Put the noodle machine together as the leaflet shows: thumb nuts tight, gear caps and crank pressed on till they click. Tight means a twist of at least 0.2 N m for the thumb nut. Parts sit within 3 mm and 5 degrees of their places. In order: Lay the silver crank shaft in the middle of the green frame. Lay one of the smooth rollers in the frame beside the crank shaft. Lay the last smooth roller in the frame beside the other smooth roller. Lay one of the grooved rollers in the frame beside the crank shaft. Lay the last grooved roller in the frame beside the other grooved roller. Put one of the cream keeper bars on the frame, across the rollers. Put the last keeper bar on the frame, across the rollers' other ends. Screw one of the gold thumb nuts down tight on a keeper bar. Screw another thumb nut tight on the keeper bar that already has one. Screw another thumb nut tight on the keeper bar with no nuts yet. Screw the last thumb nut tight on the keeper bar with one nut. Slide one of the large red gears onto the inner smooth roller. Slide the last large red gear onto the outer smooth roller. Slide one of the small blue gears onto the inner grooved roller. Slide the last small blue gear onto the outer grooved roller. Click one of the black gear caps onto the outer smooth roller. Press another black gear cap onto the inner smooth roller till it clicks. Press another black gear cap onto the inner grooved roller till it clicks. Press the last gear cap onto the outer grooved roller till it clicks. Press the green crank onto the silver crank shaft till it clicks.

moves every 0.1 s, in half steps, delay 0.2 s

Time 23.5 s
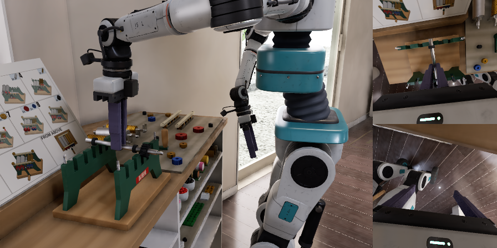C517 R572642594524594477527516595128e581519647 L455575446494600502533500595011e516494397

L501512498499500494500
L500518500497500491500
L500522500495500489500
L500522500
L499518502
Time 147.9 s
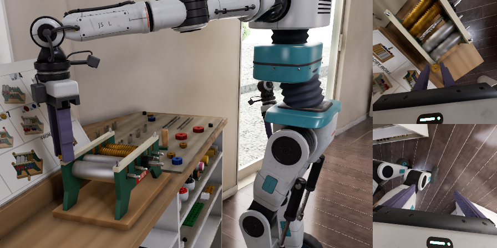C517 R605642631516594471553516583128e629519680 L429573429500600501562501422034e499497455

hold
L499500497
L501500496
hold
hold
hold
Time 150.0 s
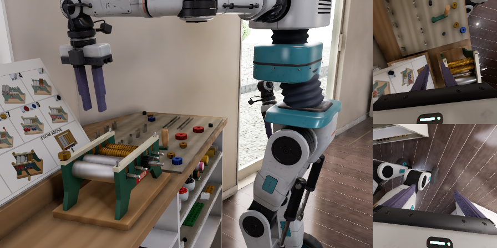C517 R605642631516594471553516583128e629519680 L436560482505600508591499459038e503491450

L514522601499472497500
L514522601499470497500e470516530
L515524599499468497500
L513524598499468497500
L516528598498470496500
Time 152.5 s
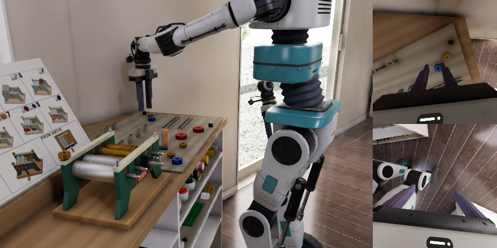C517 R605642631516594471553516583128e629519680 L456593606500600500558500582038e486518538

hold
hold
L499500502
hold
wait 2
B500500496
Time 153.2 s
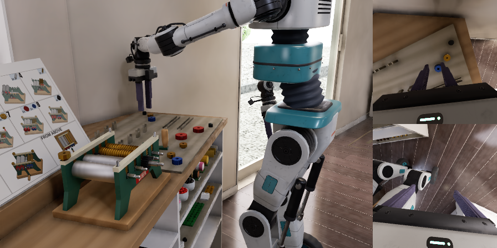C517 R605642631516594471553516583128e629519680 L455593606500600500558500582038e486518538

B500500483
B500500472
B500500471
B500500483
hold
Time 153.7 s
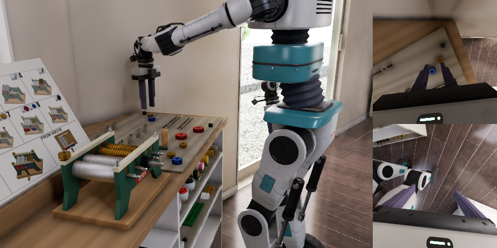C517 R610642631514594470558516580128e635519679 L459593615500600500563500578038e486518544

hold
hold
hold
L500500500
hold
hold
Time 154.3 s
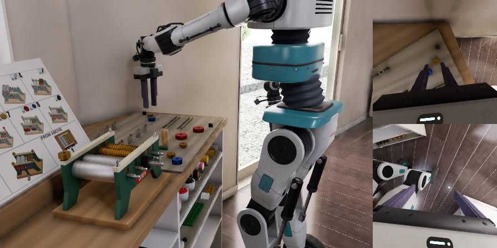C517 R611642631514594470559516579128e639519677 L460593617500600500564500577038e486518547

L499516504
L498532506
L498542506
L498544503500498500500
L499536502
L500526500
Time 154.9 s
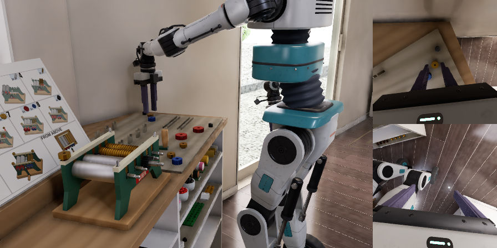C517 R611642631514594470559516579128e639519677 L460600618501600500564500577038e488520550

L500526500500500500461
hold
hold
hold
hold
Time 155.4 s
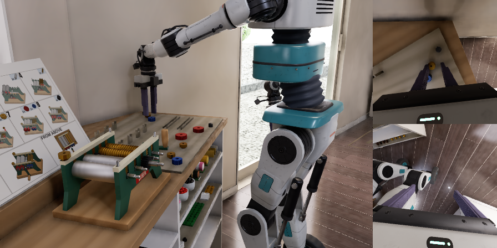C517 R611642631514594470559516579128e639519677 L459602618499600498563502578036e490521552

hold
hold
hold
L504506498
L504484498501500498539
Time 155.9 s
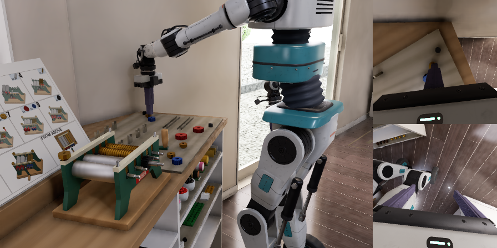C517 R611642631514594470559516579128e639519677 L459602619499600500563501577000e490521552

L503466499
L500456500
L500468500
L498480499
L500490500
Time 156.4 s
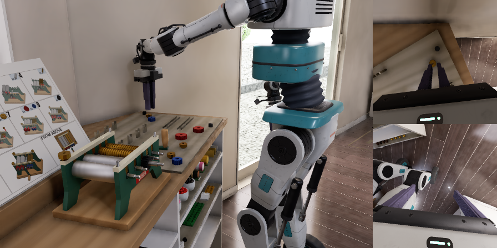C517 R611642631514594470559516579128e639519677 L459595618500600500563500578027e487519549

L500496500
hold
hold
L497514498
L491530496499502502500
L492542494
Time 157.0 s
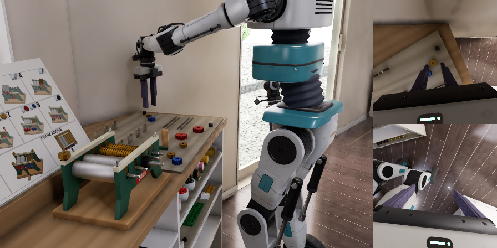C517 R611642631514594470559516579128e639519677 L459593618500600500563500577039e487518549

L497546498
L498538499
L497526501
L498514499
L500506500
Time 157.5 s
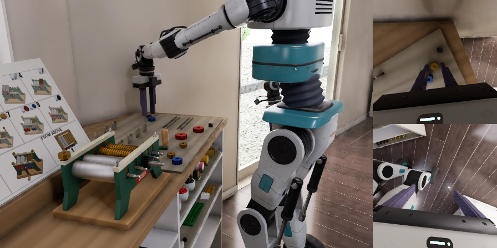C517 R611642631514594470559516579128e639519677 L458603617500600499564501577039e490521551

hold
L500500500500500500461
hold
hold
hold
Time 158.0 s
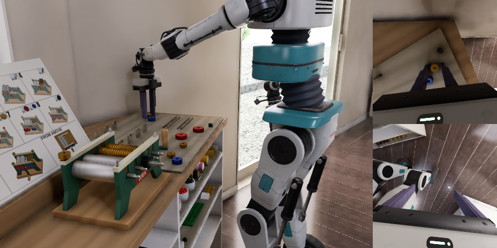C517 R611642631514594470559516579128e639519677 L458605617500600500564501577039e490522552

hold
hold
L500480500
L500460500
L499438502e478472485
L502426501
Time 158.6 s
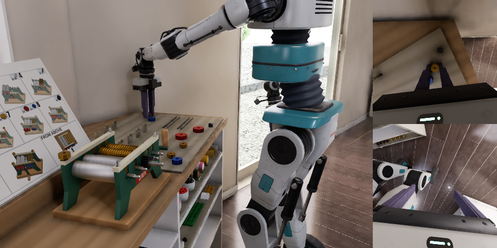C517 R611642631514594470559516579128e639519677 L458602617499600500564501577025e489521550

L500432500
L501454498
L501478498
hold
hold
